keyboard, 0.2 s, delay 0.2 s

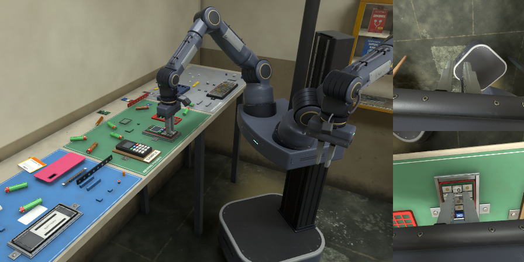R -106 646 1164, 0 100 0, -47 0 -89, 13. L 359 512 744, 0 100 0, -80 0 60, 15. Base. Camera 1535, 0 49 87, 100 -1 0

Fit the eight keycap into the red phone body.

R> w1 z10
